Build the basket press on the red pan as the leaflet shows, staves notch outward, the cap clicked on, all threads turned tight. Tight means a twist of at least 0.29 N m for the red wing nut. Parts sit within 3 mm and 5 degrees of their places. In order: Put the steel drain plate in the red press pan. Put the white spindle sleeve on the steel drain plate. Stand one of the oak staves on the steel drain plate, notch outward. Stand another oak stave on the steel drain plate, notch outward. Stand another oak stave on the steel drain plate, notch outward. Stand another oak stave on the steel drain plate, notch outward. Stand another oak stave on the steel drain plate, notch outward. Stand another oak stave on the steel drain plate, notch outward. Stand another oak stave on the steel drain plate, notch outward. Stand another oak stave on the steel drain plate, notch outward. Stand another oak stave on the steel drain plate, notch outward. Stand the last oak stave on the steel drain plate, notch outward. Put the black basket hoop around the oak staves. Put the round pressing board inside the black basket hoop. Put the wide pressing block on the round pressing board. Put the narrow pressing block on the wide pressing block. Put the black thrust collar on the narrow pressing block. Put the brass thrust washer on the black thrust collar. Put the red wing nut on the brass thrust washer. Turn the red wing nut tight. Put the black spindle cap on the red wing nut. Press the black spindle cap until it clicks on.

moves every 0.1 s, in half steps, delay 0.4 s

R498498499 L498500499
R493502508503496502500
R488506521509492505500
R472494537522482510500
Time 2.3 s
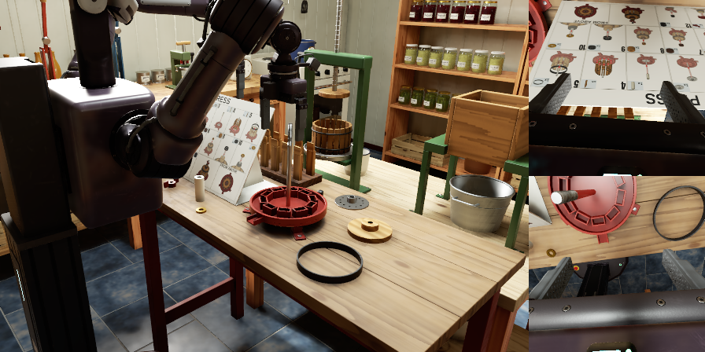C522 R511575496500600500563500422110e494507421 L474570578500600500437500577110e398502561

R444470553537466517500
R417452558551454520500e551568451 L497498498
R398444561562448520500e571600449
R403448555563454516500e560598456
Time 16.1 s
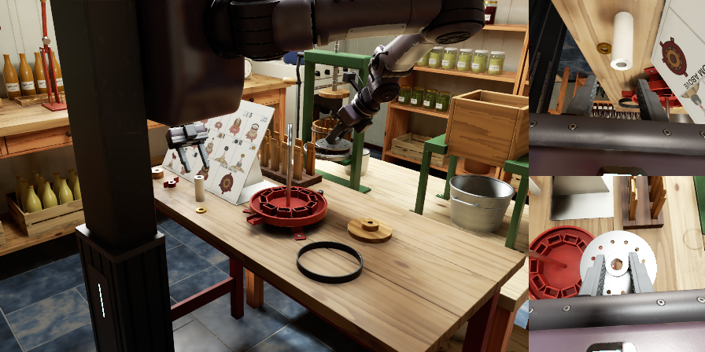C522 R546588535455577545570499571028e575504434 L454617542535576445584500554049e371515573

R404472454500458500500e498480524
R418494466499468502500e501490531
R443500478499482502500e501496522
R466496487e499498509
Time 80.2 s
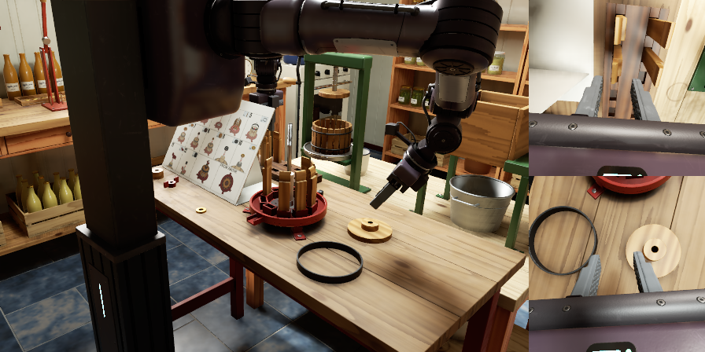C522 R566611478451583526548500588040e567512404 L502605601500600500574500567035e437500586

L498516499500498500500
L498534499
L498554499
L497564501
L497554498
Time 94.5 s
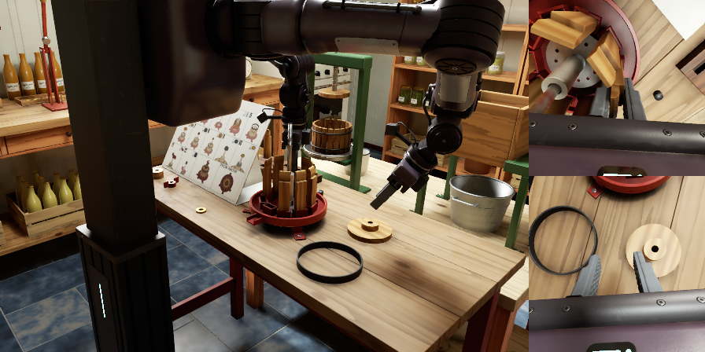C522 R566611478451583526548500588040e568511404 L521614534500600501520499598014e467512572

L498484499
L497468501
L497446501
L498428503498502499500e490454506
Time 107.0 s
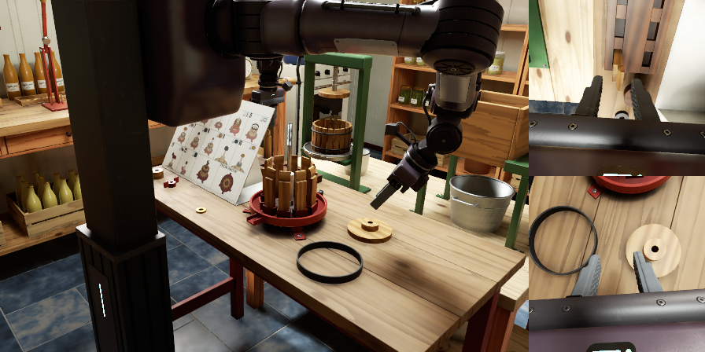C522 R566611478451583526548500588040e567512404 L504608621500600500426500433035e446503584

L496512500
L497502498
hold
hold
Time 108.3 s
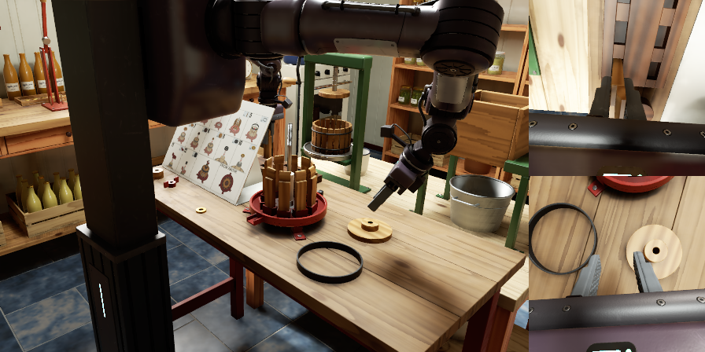C522 R564613478454585525545498590040e567512403 L504621621500600500426500432014e449512583

R433542496491468464500 L496376475502470492500e440450511
R445530496490472469500 L495376460503464488500
R459522495489478475500 L496380447503462483500
R475516495492484482500 L495386432502458480500e425456498
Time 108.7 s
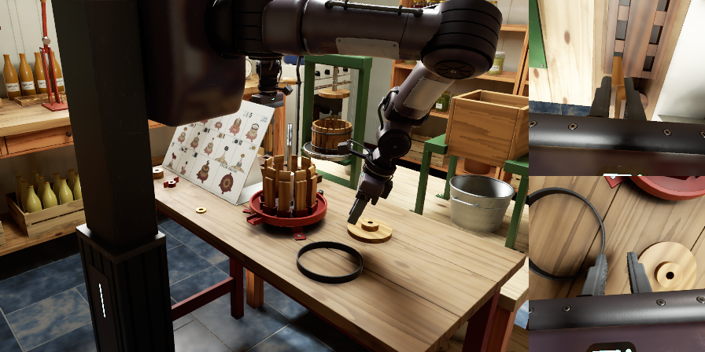C522 R551623479474596514524493597025e569514408 L504608621501600500429501430014e445504585

R489510498495488488500 L495394421499454478500e427466494
R497504498 L493404408494450478500e434480494
L489416399490446478500e443482490
L486432388483440481500e454478487
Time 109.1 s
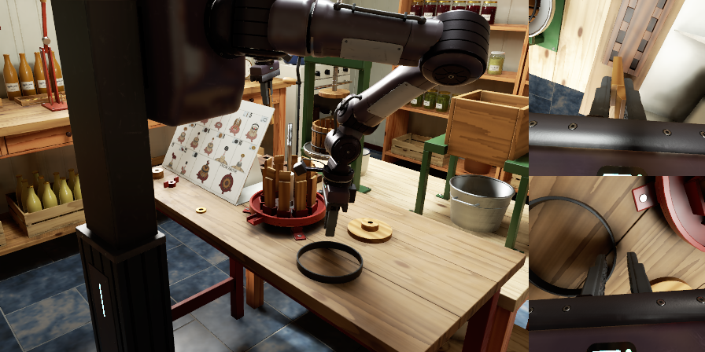C522 R539631478495600502502498600025e573519422 L504581613511599504449509414014e427493587

L483448379479438485500e469474486
L478466371474434489500e484482491
L475484368470430496500e502488497
L473504368467428504500e526488499
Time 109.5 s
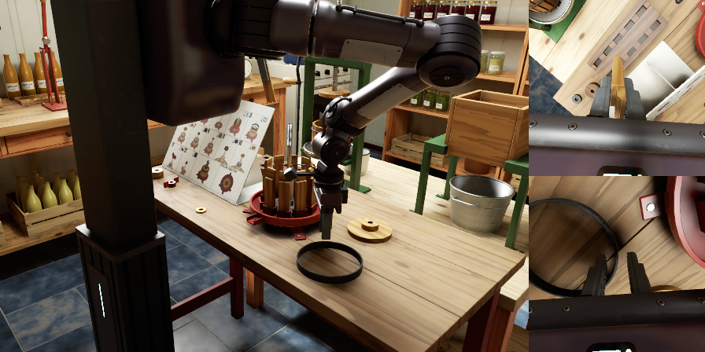C522 R538633478500600500496500600025e574520428 L502559593525596509487512402014e411486585

L471522367468426511500e545484503
L470540372469424517500
L475556377474422522500
L484574389481426524500
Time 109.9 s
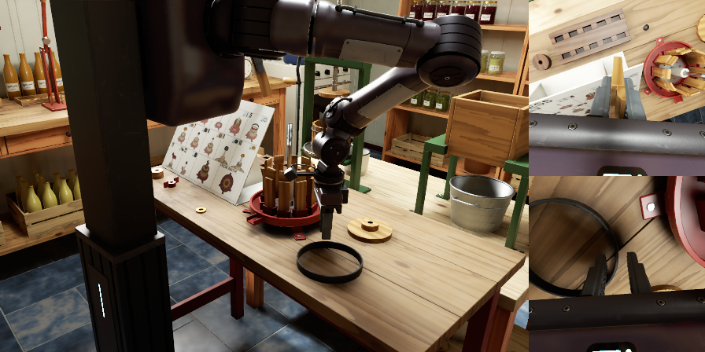C522 R538632478500600500496500600025e574520428 L497551566530595506538494408014e406482583

L494590404489430523500
L508602423493438519500e635536479
L518612441498448515500e627552469
L525614457499460509500e603564470
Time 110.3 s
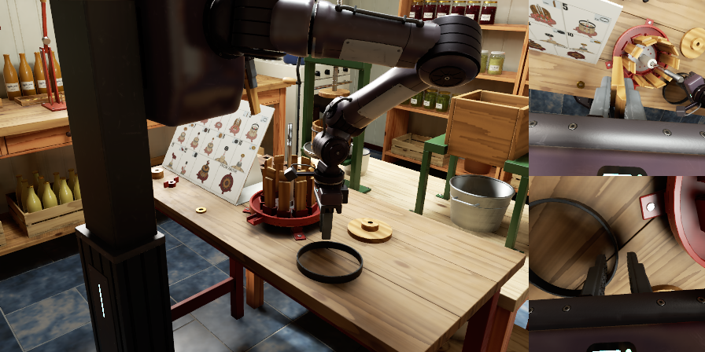C522 R538632478500600500496500600025e574520428 L491559539517599499583485446014e421480583

L528608468501468505500
L525590480502478501500
L520572489500486500500
L515550495500490500500
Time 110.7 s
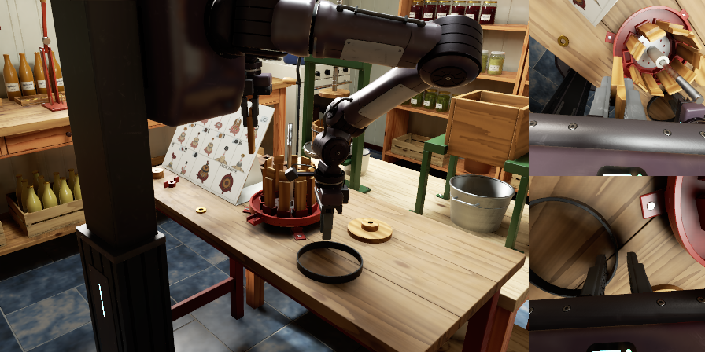C522 R538633478500600500496500600025e574520428 L493582521502600499600498490014e451487578

L509532496501494498500
L504514498
hold
hold
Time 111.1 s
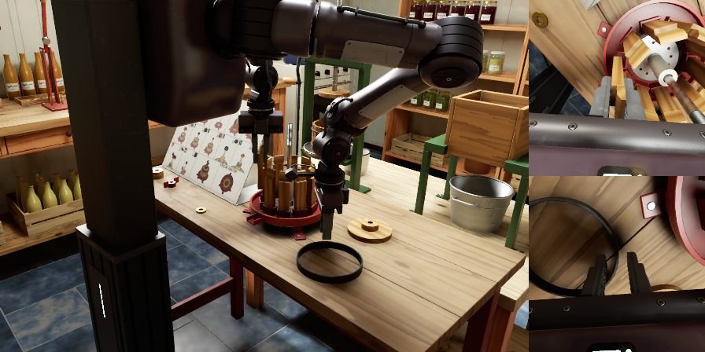C522 R538633477500600500496500600025e574520428 L499602516499600499600501508014e465501573

hold
hold
L499498502
hold
hold
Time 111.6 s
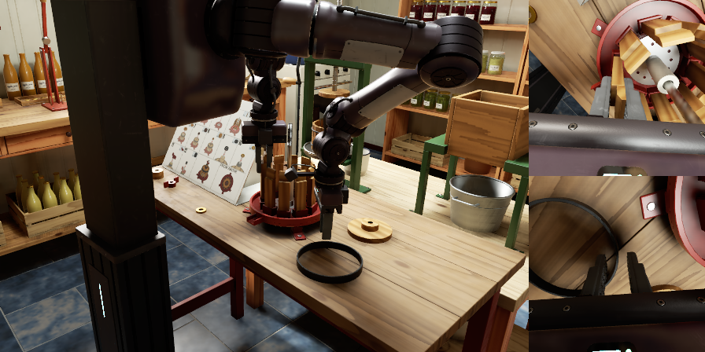C522 R538632478500600500496500600025e574520428 L501607515500600500599500511014e467504571

L497498501
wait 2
R497514501e497514505 L497506498
R497528501e495528501 L498514496
R498528499 L498522499
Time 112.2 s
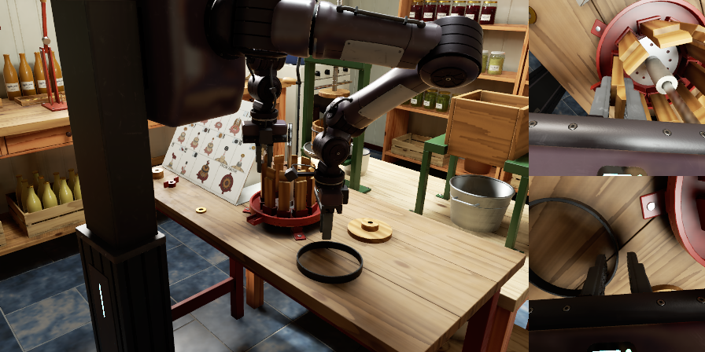C522 R538633478500600500496500600025e574520428 L501607516500600500599500511014e467504572

R498522499 L498526499
R497514501 L498524499
L497520501
R498498499 L496512500
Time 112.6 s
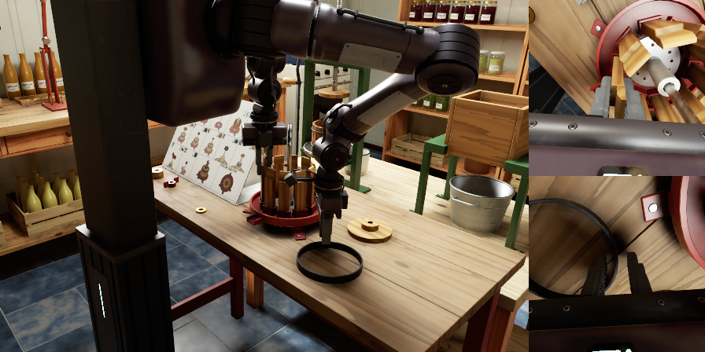C522 R538637478500600500496500600025e574523428 L501609515500600500599500511014e467505571

hold
hold
hold
R497498501499500497476 L497498501500500500512
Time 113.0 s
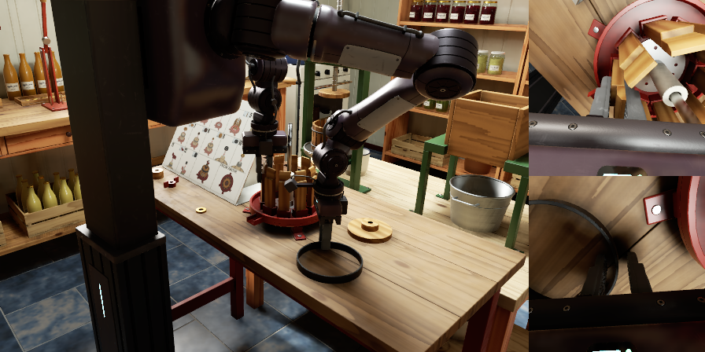C522 R538639478500600500496500600025e573525428 L501614515500600500599500511014e468508571

hold
R497498501500500500500
hold
hold
L498500499
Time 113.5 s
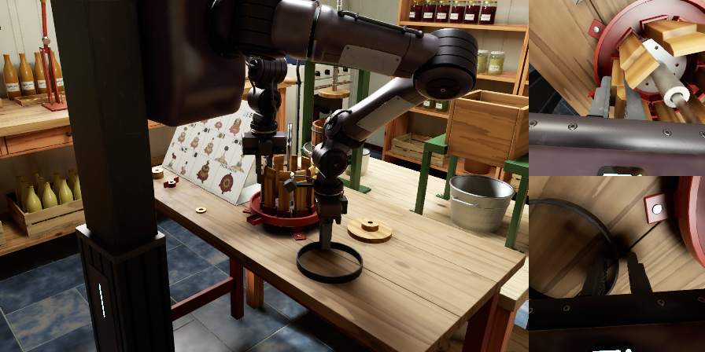C522 R538639478501600500496500600025e573525428 L501614515500600500599500511014e468509571

hold
hold
L497490501
R498498499 L497476501
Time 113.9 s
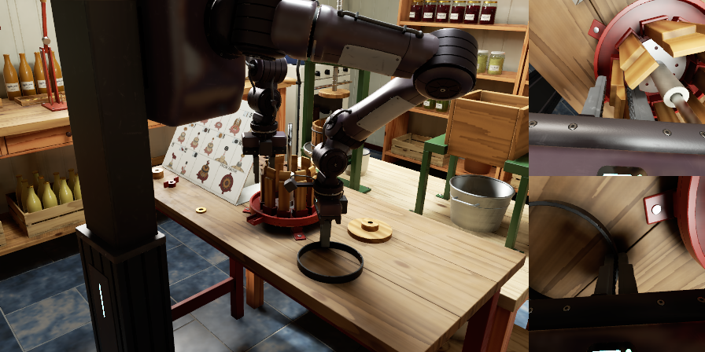C522 R538639478500600500496500600004e573525428 L501614515500600500599500511026e468509571

R498488499 L497456501
R498476499 L497432498e488456505
R497452501 L493416512e474444513
R498422503 L489408535e454444524
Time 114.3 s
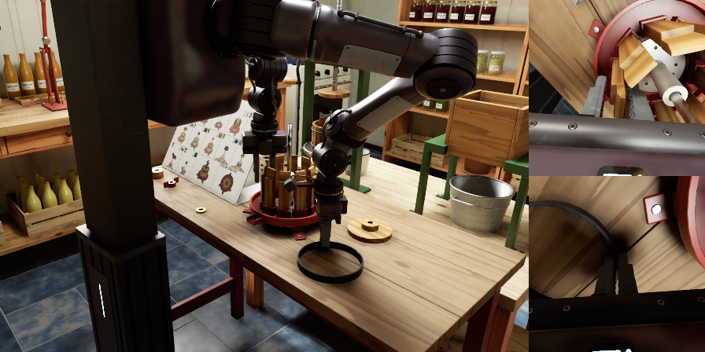C522 R538639478500600500496500600004e573525428 L501613516499600500599501511026e468508571

R500398512500500500500 L485408561500500500540e431432531
R504382521502500501500 L481410584500500500540e413416526
R507376532505498503500 L481412596500498500540e404428523
R510376543507498504500 L485416602501496503540e407440513
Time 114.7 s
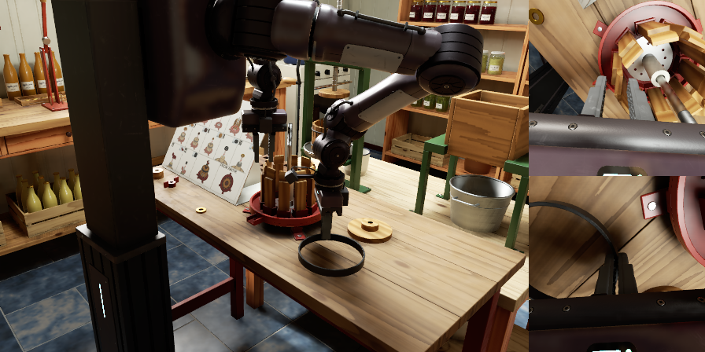C522 R538631478500600501496499600004e574523426 L501597518500600500599500511026e465499573

R508382553509500505500 L486426608504492505540e422442499
R504388565510500506500 L486436612507486508500e446436482
R495392576512500507500e501444533 L485446621510478510500e467446476
R481400584513500505500e500426551 L486460628515472514500e494456471
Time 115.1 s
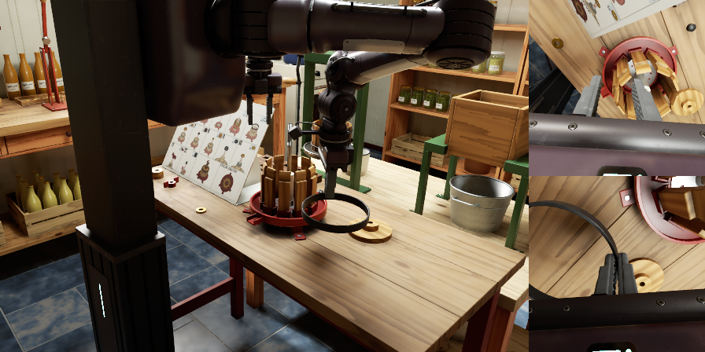C522 R540606483499600504496496600004e573512421 L497577537500600500599500512045e446483579

R461414586e495422580 L482484631519468516500e517472475
R442432584498500496500e486418615 L480506634520466517500e533494487
R430454577488500493500e469414641 L475528631521464515500e544516500
R429476567479500492500e447420650 L471550625522466513500e549532508
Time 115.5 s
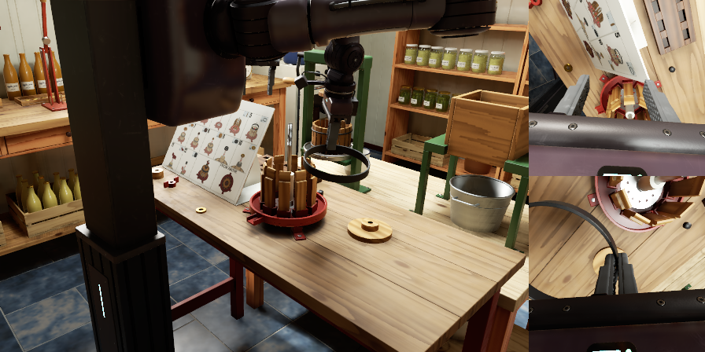C522 R540581499494599513497487599004e573502423 L495564563493600505597506525067e432470577

R435496568479500492500e431436643 L468566615525468512500
R446512577485500494500e431468626 L467578604524472510500e546564520
R461542570492498498500e450510605 L467588592523474509500
R476580549e473542582 L466598582521476508500
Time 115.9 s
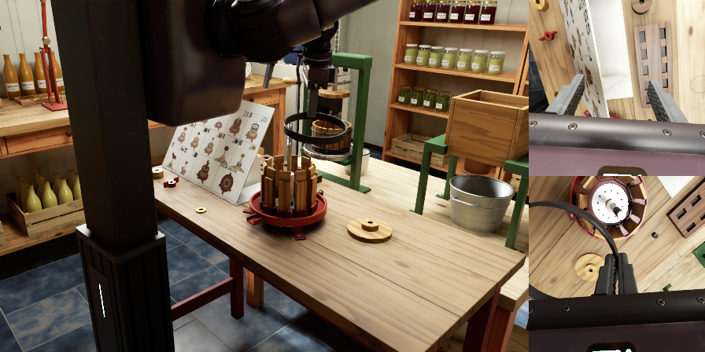C522 R528568516497600509496491600004e570483446 L491567591479596515586511551078e436468574

R489596526e494564559 L472606572519480507500e537598519
R497588510 L474612561518484506500e533612519
R500566500 L475618548514488504500e527620513
R498540496 L480620535512492503500e525622505
